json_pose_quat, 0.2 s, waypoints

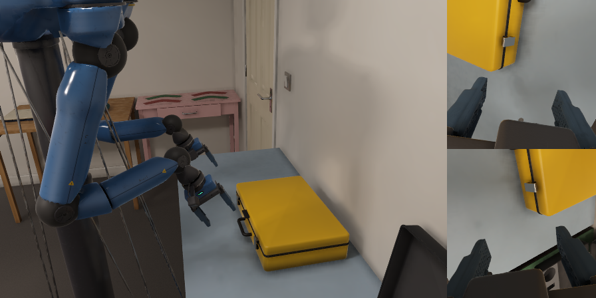R 335 -139 217, 50 0 -87, 87 0 50, 81. L 328 194 206, 50 0 -87, -87 0 -50, 80. Base. Camera 225 -1051 831, 13 91 -40, 99 -16 -4
{"right": {"position": [0.335, -0.139, 0.217], "rotation": [0.183, 0.683, 0.683, 0.183], "gripper": 0.081}, "left": {"position": [0.328, 0.194, 0.206], "rotation": [0.181, -0.685, 0.682, -0.182], "gripper": 0.080}, "base": [0.000, 0.000, 0.000]}

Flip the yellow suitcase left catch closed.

{"done": true}
